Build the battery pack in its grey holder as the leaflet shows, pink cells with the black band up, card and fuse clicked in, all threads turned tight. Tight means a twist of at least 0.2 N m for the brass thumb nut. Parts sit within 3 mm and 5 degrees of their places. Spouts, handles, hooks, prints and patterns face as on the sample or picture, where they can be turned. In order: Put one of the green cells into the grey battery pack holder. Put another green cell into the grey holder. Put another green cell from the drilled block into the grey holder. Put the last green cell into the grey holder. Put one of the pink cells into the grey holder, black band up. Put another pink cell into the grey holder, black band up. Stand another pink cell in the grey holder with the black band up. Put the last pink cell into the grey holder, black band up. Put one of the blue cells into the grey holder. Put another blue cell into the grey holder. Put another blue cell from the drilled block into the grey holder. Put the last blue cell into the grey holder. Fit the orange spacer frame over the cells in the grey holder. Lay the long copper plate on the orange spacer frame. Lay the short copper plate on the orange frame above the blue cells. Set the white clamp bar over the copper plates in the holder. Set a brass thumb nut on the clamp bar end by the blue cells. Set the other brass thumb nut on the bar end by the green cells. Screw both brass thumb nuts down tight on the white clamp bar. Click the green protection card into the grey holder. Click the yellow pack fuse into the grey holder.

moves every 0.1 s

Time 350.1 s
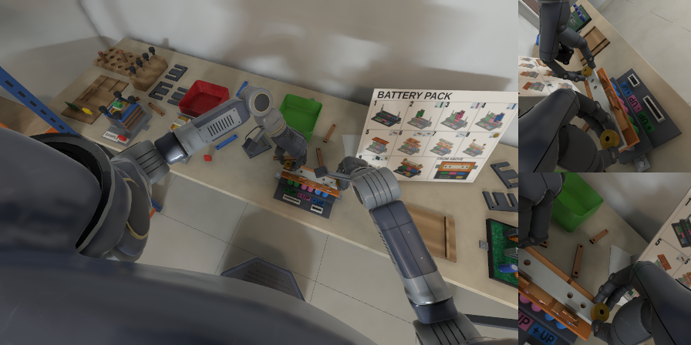C562 R559650323499600500530500595017t514529624i524561625m506560624r491541558l479541552e581623230 L521651339500600500407500538016t515470624i524438625m507440625r490460557l479460552e434607315 E522562

R499499498500538499500t502512496i499494498m500495498r500500499 L499500499500539500500t501488497i499508498m499506498
R499499499500533499500t500499500i501500500m500499500r500499500l500499500 L499499499500533500500t500501500i500501500m501500500l500501501
R499499499499516499500t500498500i500501500m500501500r500499501l500499501 L499499499500515500500t500502500i500499500m501499500
R498499499499490500500t500498500i500503500m500503500r500500501e504500495 L499500499500490500500t499503500i500498500m501497500
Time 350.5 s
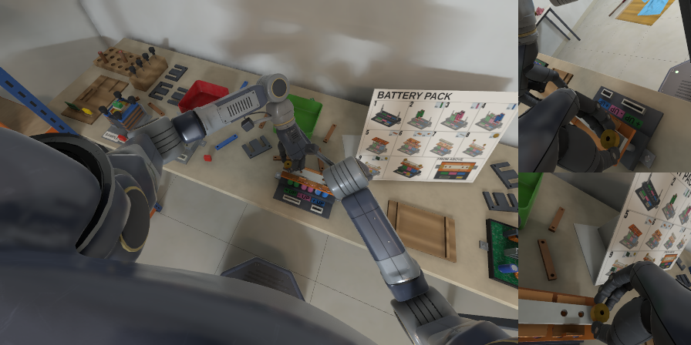C562 R559650323500600500573500568019t513528624i524562625m506561625r491541557l478541551e576624239 L521651338500600500439500579019t516472624i525437626m507439625r490459557l478460552e442601323 E522562

R499500498499470500500t501498500i500504500m500504500e508501477 L498500499500470500500t499503500i500497500m500496500e478514483
R499500497500459500500t501497500i500505500m500507500r500500502l501500502e514498472 L498500498500459500500t499505500i500495499m500493500r500500502l501500502
R499500498500454500500t501497500i500504500r500500504l501498503 L499500498500454500500t500502500m499493499l501501502
R500500499500453500500t501499500r500499504l501499505e538482487 L501500499500453500500t500501500i499497499r500500505l500501505
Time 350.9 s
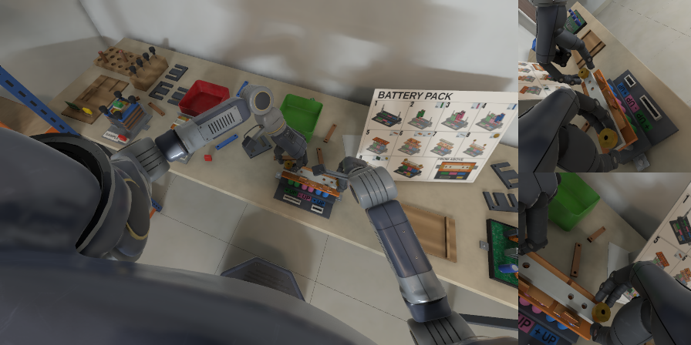C562 R559650323500600499525500597028t514524624i524567625m506568625r491540560l479540554e583623229 L521651339500600500406500534029t515476624i525432625m507432625r490460559l479460554e432609312 E522562

R501500499500453501500t501500500i500502500r500498503l500499504 L501499499500453500500i499499500m499498500
R502501499499453501500m501501500r500499503 L501499499500453500500l500500503
R501500499500453501500l500500502 L501499499500453500500m500501501r500500502l501500502
R500499499500453501500l500500502 L500499499500453501500r500500502l501500502
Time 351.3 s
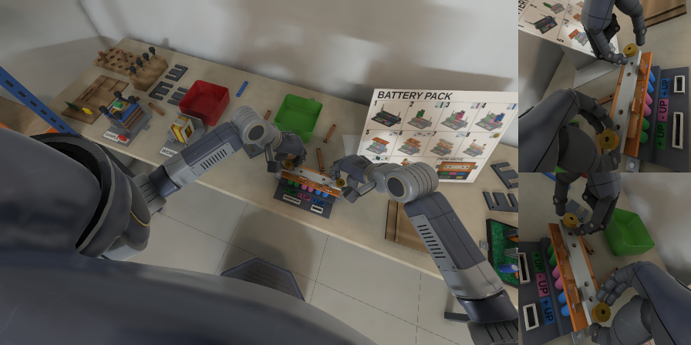C562 R559651322501600499456501590030t514524624i524569625m506569625r491539564l479539558e602610230 L522651339501600500407501464031t515476624i524431625m506430625r490460563l479461558e431620295 E522562

R500499499500453501500r500501501 L499500499500453501500r500500502
R500499500500453501500r500501501 L499500499500453501500r500500502
R500499501500453501500r499501501 L498501499500453501500
R499498501500452501500r499500502 L498501499500453501500e522500512
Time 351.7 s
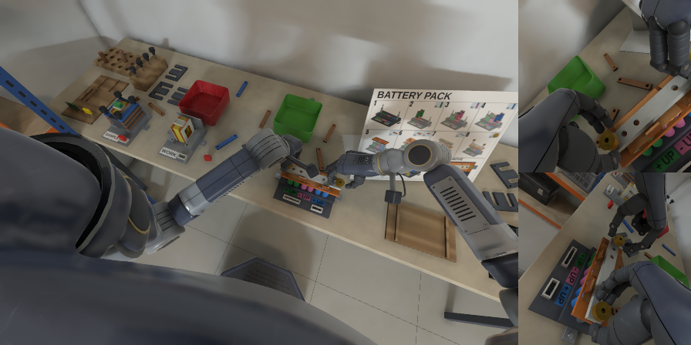C562 R559651323500600499408501539030t514524624i524569625m507570625r490540565l479539559e609599243 L521650339501600499453500412030t515476624i524431625m506431625r490460565l479461559e442627283 E522562

R498498500500456501500t501504500i500497500m500496500 L499501499500456501500t500496500i500504500m500505500
R498499500500463500500r500500501 L499500500501462501500
R499499499501474500500t500504500m500496500 L499500499500474501500i500504500m500506500
R499499499501488500500t500503500i500497500m500496500 L500499499500488500500t500501500i500505500m500506500
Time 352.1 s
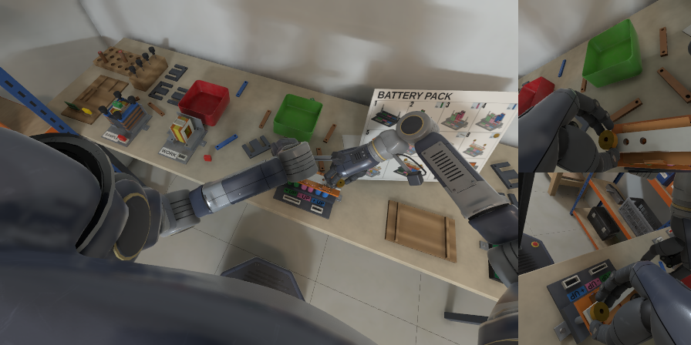C562 R559650322500600499401500485024t515528624i524566625m507566625r490540566l478539559e607594258 L521651338500600500507500400024t515473624i524435625m506435626r490460565l479461559e451625291 E522562

R499499498500504500500t500503500m500496500 L500499499500504500500m500505500
R499500498500518500500t500499500i500497500m500496500e505505485 L499500499500518500500i500505500m500501500e487502492
R499500499500528499500i499497500m500495500 L499500498500529500500i500505500
R500499499500536499500i499497500m500501500 L499500498500536500500t500499500i500501500m500502499
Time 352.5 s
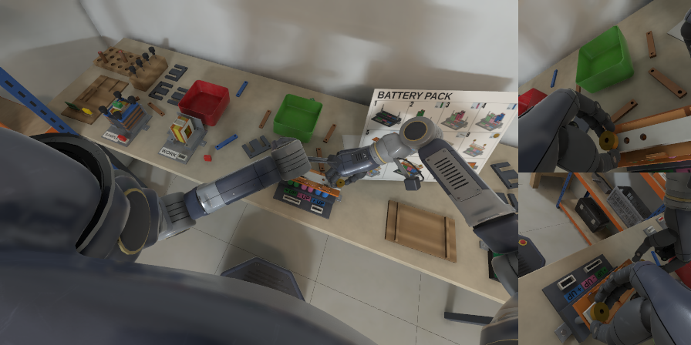C562 R559650322500600499400500506021t514527624i524563625m507562625r490540566l478539559e608596252 L521651339500600500485500401022t515475624i524438626m506438626r490460565l479461559e446626288 E522562

R500500498500541500500i500497501 L500500498500540500500t501489498i499505498m500507497r500500499l500499499
R500500498500542500500t501505499i499500500m499497499e501513464 L500499498500542500500t502480494i498509496m500511495r500500497l500500498e481499494
R500499499500541500500t501513497i499496498m499491497r500501498l501500498 L500499498500542499500t502475492i498513495m499513494l501500497
R500500500500541500500t502521493i498492496m499487495r500500497l501500497 L500499498500542499500m499514494r500500497l501500497
